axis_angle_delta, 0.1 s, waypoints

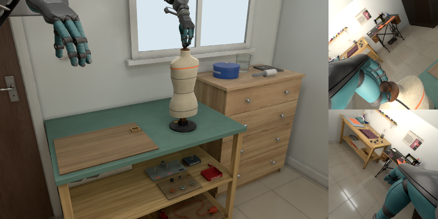R 455 -232 553, 2 7 -100, 97 -25 0, 96, tips 15 -12 123, 21 106 124, 4 106 125, -13 107 122. L 394 590 485, 1 1 -100, -71 70 0, 24, tips 15 -27 124, 24 -66 125, 6 -67 125, -10 -42 56. Base. Camera 896 -635 649, -42 82 -38, 89 45 -1

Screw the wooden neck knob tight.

right position: 0.0 0.0 0.0
left position: 0.0 0.0 -0.2; rotation: 0.00 0.01 -1.00 38.1; gripper: 0.8; thumb: 0.0 -1.2 -0.3; index: -0.1 0.6 -0.1; middle: 0.0 0.6 -0.2; ring: 0.0 -0.1 0.0
base: -0.1 -0.1 0.0
